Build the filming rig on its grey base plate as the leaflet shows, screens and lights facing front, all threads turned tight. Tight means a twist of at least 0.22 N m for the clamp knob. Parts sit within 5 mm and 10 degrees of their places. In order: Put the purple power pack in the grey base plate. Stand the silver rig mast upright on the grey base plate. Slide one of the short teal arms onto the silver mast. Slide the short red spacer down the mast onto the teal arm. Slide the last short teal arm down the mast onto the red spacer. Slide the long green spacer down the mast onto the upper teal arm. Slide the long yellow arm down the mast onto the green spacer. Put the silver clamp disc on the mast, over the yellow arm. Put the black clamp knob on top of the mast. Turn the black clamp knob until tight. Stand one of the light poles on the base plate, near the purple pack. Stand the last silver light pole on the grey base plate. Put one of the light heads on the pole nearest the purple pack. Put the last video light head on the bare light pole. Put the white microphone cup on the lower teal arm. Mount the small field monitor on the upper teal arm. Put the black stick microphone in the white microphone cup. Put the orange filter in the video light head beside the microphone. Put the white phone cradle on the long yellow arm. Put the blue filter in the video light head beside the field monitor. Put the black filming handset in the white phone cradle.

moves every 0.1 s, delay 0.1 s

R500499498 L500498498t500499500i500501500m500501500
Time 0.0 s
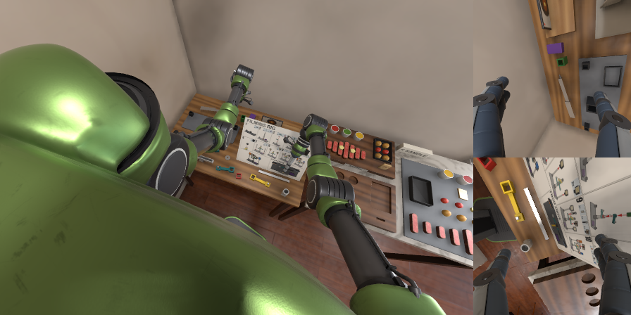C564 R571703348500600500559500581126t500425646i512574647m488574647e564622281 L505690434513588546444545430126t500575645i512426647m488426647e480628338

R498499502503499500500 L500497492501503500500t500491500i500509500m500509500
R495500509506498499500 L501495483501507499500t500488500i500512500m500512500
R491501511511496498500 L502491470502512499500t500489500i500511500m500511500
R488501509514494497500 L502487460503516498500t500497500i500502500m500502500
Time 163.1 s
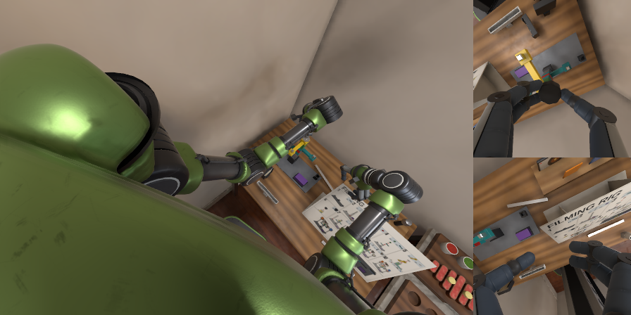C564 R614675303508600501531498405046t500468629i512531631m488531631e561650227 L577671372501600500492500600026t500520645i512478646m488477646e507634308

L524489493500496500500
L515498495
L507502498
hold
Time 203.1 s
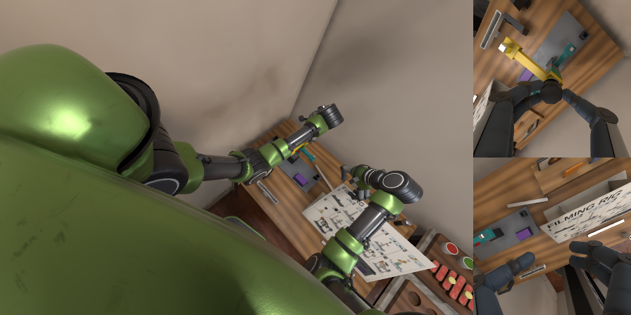C564 R614675303508600501531498405046t500468629i512531631m488531631e561650227 L588679369499600499539501592027t500523645i512479646m488478646e509633308

L499498500501524499500t500491498i500508498m500508498
Lt500490497m500509498
hold
Lt500491497m500508498
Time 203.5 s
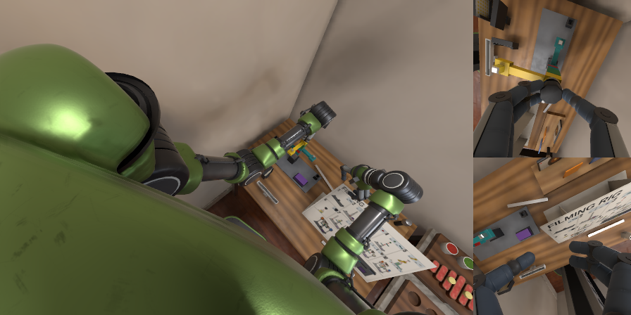C564 R614675303508600501531498405046t500468629i512531631m488531631e561650226 L588679369500600500565500576027t500523645i512479647m488478646e505635308

Li500507498m500507498
Lt500496499i500504499m500504499
L499499500500499500500t500499500i500501500m500501500
L498499500500486500500t500501500i500498500m500498500
L498499500500464500500t500503500i500497500m500497500
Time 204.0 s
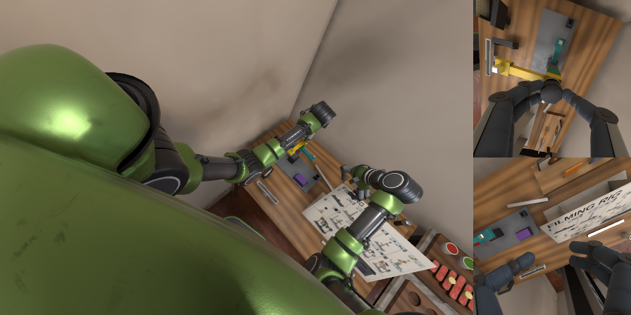C564 R614675303508600501531498405046t500468629i512531631m488531631e561650227 L588679370500600500564500577029t500524645i512478647m488478647e505635308

L498499499500445500500t500504500i500496500m500496500
L499499499500435500500t500505500i500495500m500496500
L498499500501431500500t500503500
L498498500501430500500
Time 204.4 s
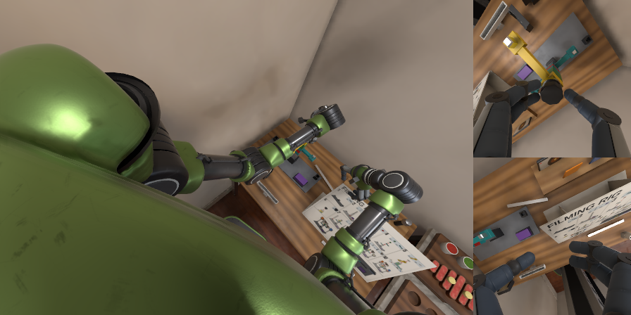C564 R614675303508600501531498405046t500468629i512531631m488531631e561650227 L588680370500600499507501600037t500528645i512474647m488473647e510632309

L498498500501430500500
L498498500501430501500
L497498500501443501500
L497498500501465501500
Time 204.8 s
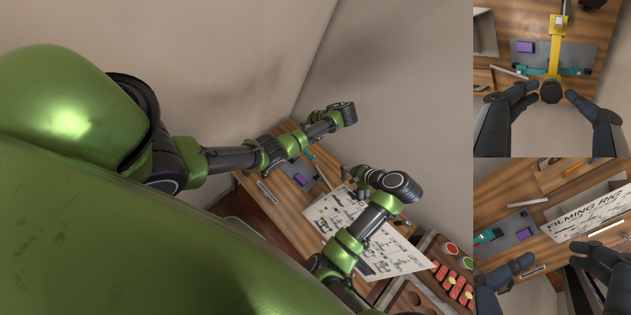C564 R614675303508600501531498405046t500468629i512531631m488531631e561650227 L587680370501600499439501579040t500529645i512472647m488472647e522620313

hold
hold
L498498499499499500500
hold
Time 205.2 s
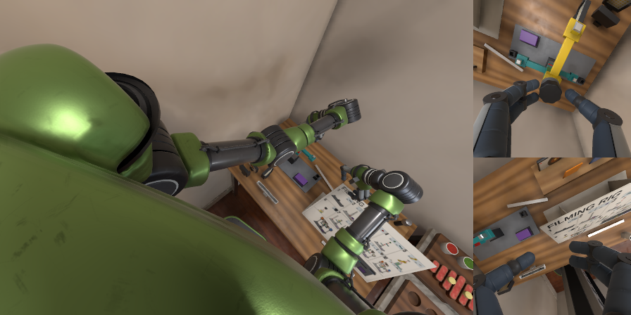C564 R614675303508600501531498405046t500468629i512531631m488531631e561650226 L587679370500600501417500556040t500529645i512472647m488472647e526613316

L498499499
Lt500496500i500505500m500505500
L498499499500501500500t500495500m500506500
L498499499500502500500t500495500i500505500
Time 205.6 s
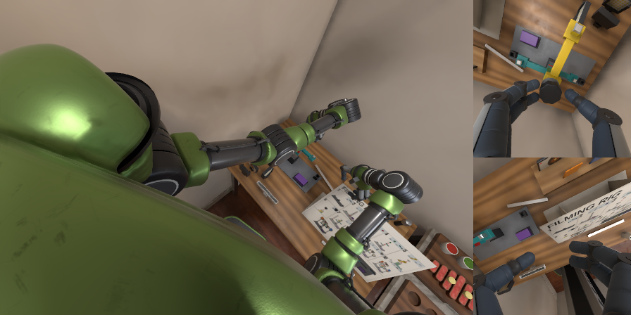C564 R614675303508600501531498405046t500468629i512531631m488531631e561650226 L587679370500600500417500556036t500527645i512474647m488474647e527612317

L498499499500503499500i500502499m500502499
L498499500500507499500t500491497i500507498m500507498
L499499500500525500500t500487495i500510496m500510496
L500499500500546500500i500510497m500510497
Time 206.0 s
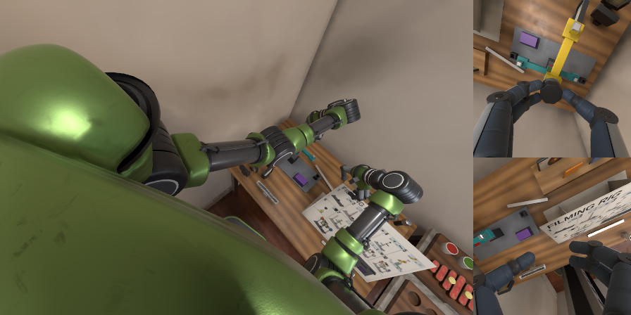C564 R614675303508600501531498405046t500468629i512531631m488531631e561650227 L587679370500600500421501561028t500523645i512478646m488477646e526614316

L499499500501561500500t500488496i500511497m500512497
L499499500501567499500t500486495i500512497m500513496
L499499499501568500500t500483494i500514496m500515495
L499499499501569500500t500484494
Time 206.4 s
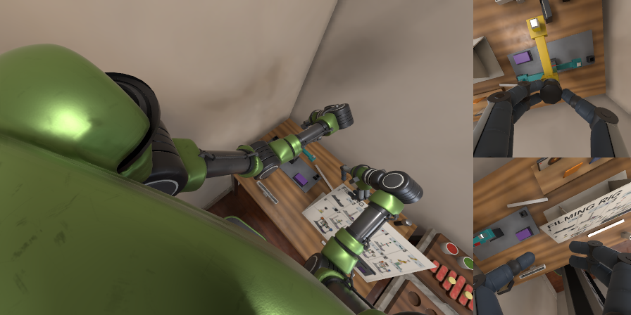C564 R614675303508600501531498405046t500468629i512531631m488531631e561650227 L588680370500600499479501598026t500522644i512479646m488478646e517626311

L499499500501569500500i500513496
L499499500501565499500t500485495i500512496m500513496
L500498500501546499500t500486495
L499498501501524499500
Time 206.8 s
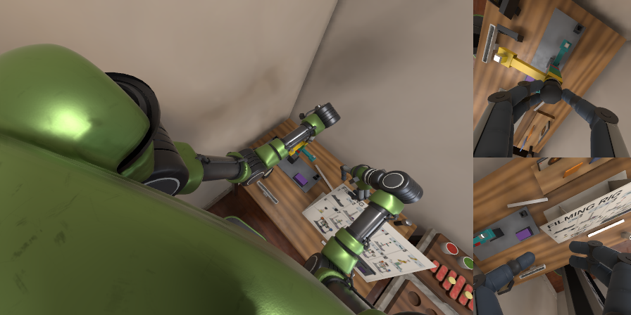C564 R614675303508600501531498405046t500468629i512531631m488531631e561650227 L588680369499600499548501588026t500522644i512479646m488478646e507634308

L499498500501509499500i500511497
hold
hold
hold
